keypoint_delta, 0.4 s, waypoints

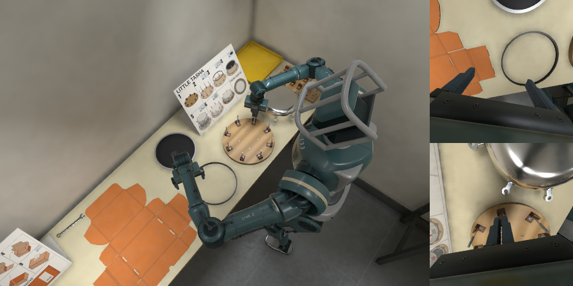R 129 1295 875, -1 100 0, 94 1 -33, 5. L -187 1217 477, 0 100 -1, 92 0 38, 110. Base. Camera 1381, -6 88 48, 100 6 0

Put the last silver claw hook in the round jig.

R500503500486500505514500495 L500500500 B500500500
